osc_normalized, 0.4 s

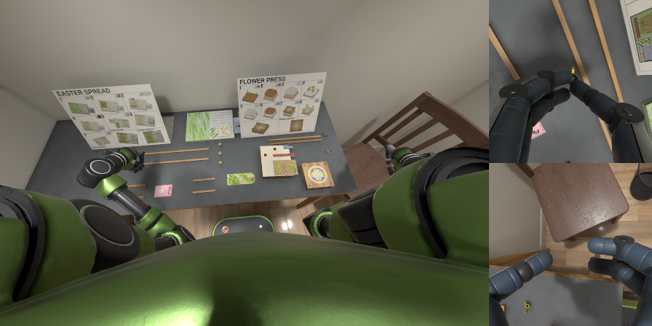R 327 -653 141, 24 -42 -88, -97 -13 -20, 34, tips 0 -26 130, 12 25 130, -12 24 130. L 435 438 109, 28 14 -95, 87 -46 19, 0, tips 0 8 144, 12 -7 146, -12 -7 146. Base. Camera 92 -6 781, 41 -3 -91, -9 -100 0

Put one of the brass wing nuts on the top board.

[0.000, -0.002, -0.002, 0.000, 0.000, 0.000, 0.46, 0.000, 0.000, 0.000, 0.000, 0.000, 0.000, 0.000, 0.000, 0.000, -0.050, -0.594, 0.051, 0.049, -0.107, -0.309, 1.00, 0.000, 0.000, 0.000, 0.000, 0.000, 0.000, 0.000, 0.000, 0.000, 0.000, 0.000, 0.000]
